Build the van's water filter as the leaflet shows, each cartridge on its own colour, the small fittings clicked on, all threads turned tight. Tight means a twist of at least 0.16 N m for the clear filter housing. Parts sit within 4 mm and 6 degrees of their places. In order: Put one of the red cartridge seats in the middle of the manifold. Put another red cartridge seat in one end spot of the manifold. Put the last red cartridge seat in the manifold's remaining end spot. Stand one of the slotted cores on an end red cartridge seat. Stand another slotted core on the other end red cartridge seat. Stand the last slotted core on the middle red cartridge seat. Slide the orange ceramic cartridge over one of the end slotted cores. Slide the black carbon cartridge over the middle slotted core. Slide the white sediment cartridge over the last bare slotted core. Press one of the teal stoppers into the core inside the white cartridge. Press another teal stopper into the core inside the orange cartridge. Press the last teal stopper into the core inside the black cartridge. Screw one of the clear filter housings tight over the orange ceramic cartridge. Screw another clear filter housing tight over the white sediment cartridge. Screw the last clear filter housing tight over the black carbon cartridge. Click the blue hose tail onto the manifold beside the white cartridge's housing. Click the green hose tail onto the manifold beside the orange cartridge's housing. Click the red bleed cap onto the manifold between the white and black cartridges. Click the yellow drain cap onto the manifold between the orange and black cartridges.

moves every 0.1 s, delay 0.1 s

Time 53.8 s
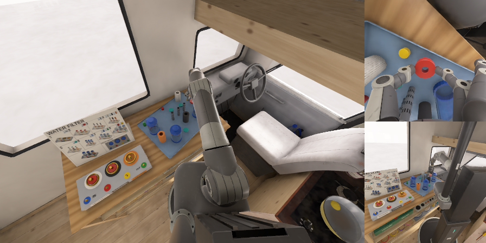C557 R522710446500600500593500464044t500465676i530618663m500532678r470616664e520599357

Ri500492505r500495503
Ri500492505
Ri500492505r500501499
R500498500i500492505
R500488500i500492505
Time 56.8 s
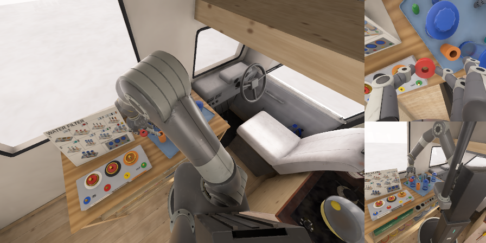C557 R432676340500600500599500513044t500465676i530598675m500532678r470603673e487539292

R459514452500495500500
R461520454499495500500
R465526459499496501500
R471531467500497501500e475520494
R483530479500498501500e480518499
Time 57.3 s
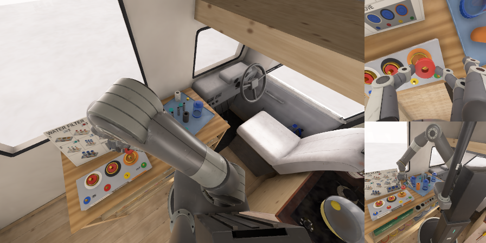C557 R413685317501600500598500521044t500465676i530598675m500532678r470603673e473546284

R494525492500499501500e487514502
R500514499e494507503
Re499501502
hold
hold
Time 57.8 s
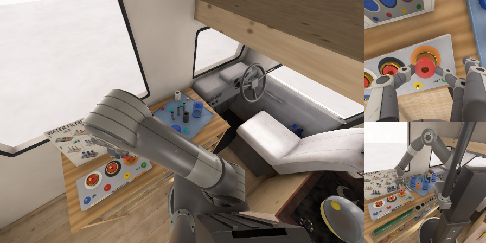C557 R408696312500600500597500523044t500465676i530598676m500532678r470603673e467552283

hold
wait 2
R501504499501500500500
R501509499501500499500
R501511499
R500511500
